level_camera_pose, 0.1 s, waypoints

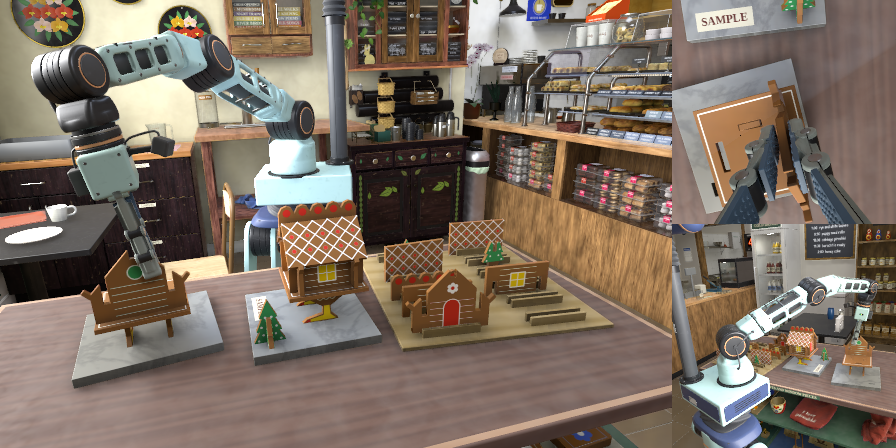R -299 257 627, 16 98 7, 40 0 -92, 13. Base. Camera 427, -1 31 95, 100 4 0
R425564407516598507540500408013 B500500500

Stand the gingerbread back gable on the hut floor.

R425564407516598507539500408022 B500501500
